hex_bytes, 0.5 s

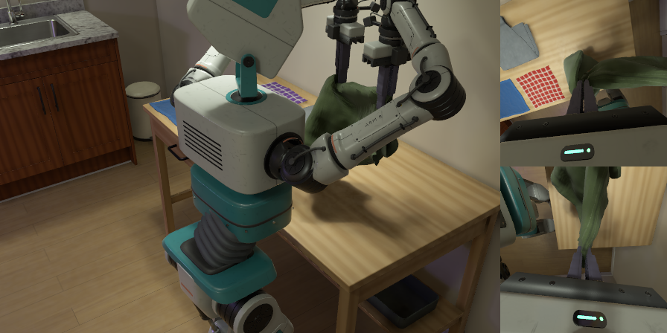R 329 559 1190, 0 100 0, 93 0 37, 8. L 249 563 1388, 0 100 0, 37 0 -93, 4. Base. Camera 1771, -1 53 85, 100 2 0

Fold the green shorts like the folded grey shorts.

800800800800800800F6C800800800800800800FFF800800800
